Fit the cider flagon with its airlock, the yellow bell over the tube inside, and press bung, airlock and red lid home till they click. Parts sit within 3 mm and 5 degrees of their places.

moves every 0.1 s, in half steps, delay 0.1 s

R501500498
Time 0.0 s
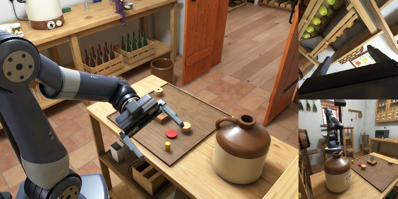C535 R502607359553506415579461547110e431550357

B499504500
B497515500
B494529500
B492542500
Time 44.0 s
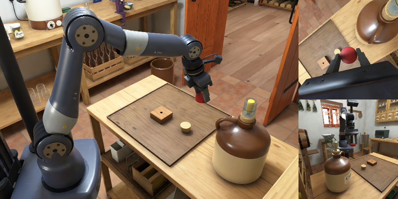C535 R549638448530595513538500407048e454559414

R567428449500514500500
R571432444500516500500
R575440442501518498500
R577450441499518497500
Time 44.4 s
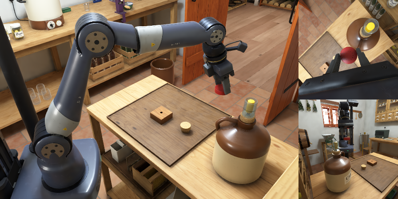C535 R564624437531595509527500404048e463564412

R576466440498516499500
R568484447500514500500
R554498456501512498500
R535508471501508498500
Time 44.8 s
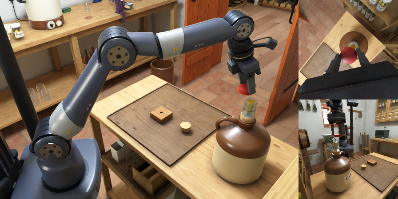C535 R579620426532595506516500401048e476573410

R519506485
R505502494498502499500
hold
hold
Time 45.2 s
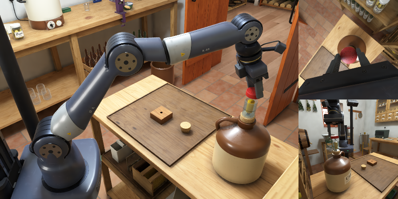C535 R581621424533594504514500401048e479575410

R496508500
R495518502
R495522502
R497520501
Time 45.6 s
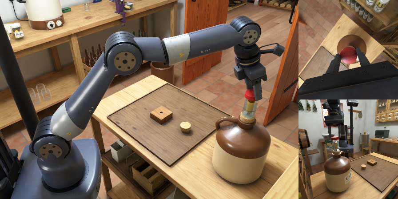C535 R581624424533594504514500401048e478574410

R498520499
R496520498
R498518499
R498516499
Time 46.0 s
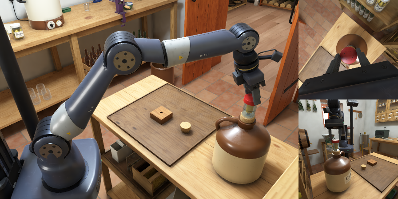C535 R581628425533594504514500401048e478574410

R498516499
R500522500
R500524500
R500526500
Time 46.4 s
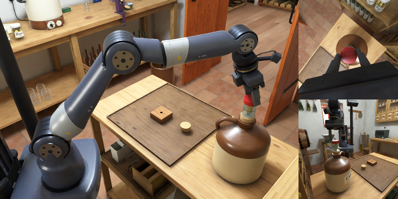C535 R581629424534594504514499401048e477574410

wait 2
R500518500501500503500
R498508499500500500500
R498502499
R498496499
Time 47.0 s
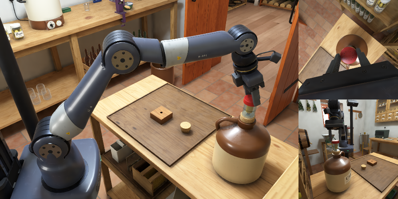C535 R581629424535594504514499401048e477573410

hold
hold
R496498498
R496500498500500500517
hold
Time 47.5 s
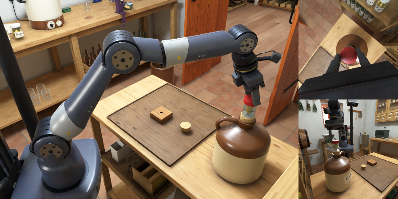C535 R581629424535594504514499401048e477573410

R498500499
hold
hold
hold
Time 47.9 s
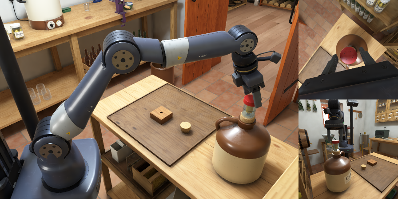C535 R581629425534594504514499401065e477573410

R496482498500500500514
R494466499
R486450497
R475444496
R462448494
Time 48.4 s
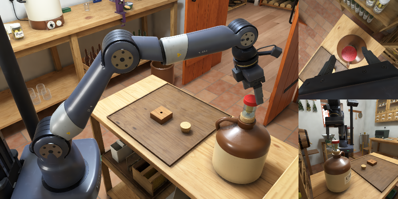C535 R579621424534594504514499401079e475571410

R456462493
R459474493
R467484494
R481492497
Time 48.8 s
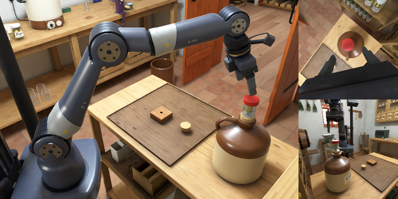C535 R571614423534594504514499401079e467565408

hold
hold
hold
hold
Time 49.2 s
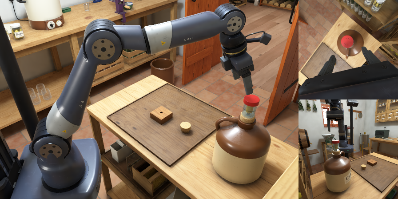C535 R570613423534594504514499401079e466565408

hold
hold
hold
hold
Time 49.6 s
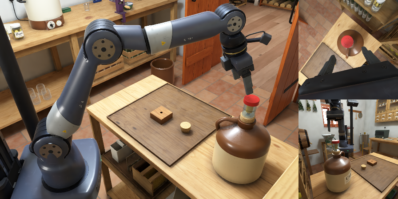C535 R570613423534594504514499401079e466565408

hold
hold
hold
hold
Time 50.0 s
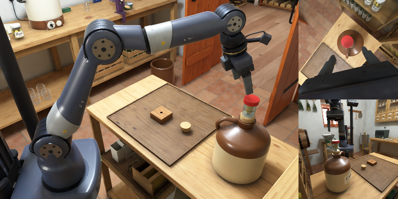C535 R570613423534594504514499401079e466565408

done
